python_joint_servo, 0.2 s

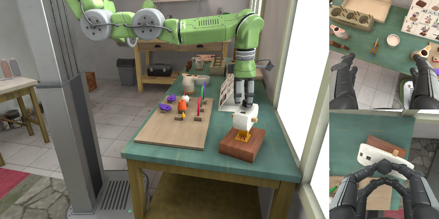R joints 8 28 50 17 35 -112 128, 644 -282 185, 4 -3 -100, -18 -98 2, 23, tips 19 -18 146, 18 21 146, -18 5 140, -18 -4 141. L joints 62 -7 54 80 81 -135 95, 409 551 300, 57 2 -82, 4 -100 0, 126, tips 18 74 147, 18 -74 147, -18 -74 147, -18 74 147. Torso joints 795. Base. Camera 399 -1003 490, -4 91 -41, 100 2 -4
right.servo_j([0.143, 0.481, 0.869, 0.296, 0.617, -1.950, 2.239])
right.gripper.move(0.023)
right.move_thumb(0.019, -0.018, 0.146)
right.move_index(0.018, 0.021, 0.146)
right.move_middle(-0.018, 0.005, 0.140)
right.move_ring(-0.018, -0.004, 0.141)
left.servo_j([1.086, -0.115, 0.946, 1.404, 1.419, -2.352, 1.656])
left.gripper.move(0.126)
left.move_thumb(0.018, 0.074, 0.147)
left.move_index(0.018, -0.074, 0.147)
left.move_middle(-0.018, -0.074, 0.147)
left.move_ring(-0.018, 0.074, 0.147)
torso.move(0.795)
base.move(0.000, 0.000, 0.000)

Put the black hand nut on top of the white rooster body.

right.servo_j([0.123, 0.514, 0.849, 0.273, 0.602, -1.954, 2.665])
right.gripper.move(0.008)
right.move_thumb(0.019, 0.016, 0.127)
right.move_index(0.017, -0.027, 0.114)
right.move_middle(-0.018, -0.025, 0.120)
right.move_ring(-0.018, 0.026, 0.119)
left.servo_j([1.087, -0.114, 0.952, 1.402, 1.424, -2.357, 1.661])
torso.move(0.793)
